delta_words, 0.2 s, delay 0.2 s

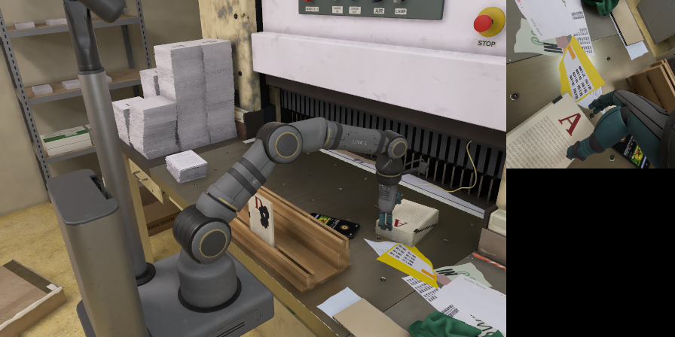R 351 617 975, 37 80 46, -50 59 -63, 70, tips 13 -2 105, 18 81 106, 4 80 105. Base. Camera 1565, -3 42 91, 100 6 0

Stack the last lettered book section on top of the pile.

R left 22 up 66 near 22 tipaway 1 cw 4 tipright 1 open 10t500491499i500508498m500510500 B500500500
